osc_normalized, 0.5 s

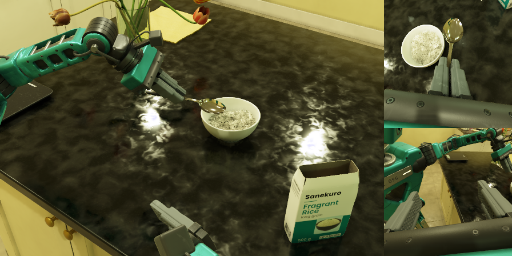R 339 -60 306, -48 85 -24, 80 53 28, 94. L 452 435 181, 72 -8 -68, -42 -84 -34, 7. Camera 362 -390 716, 12 79 -60, 99 -15 0

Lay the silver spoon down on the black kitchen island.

[0.000, 0.000, 0.000, 0.000, 0.000, 0.000, -1.00, -0.314, 0.435, -0.366, -0.293, 0.024, 0.024, 1.00]
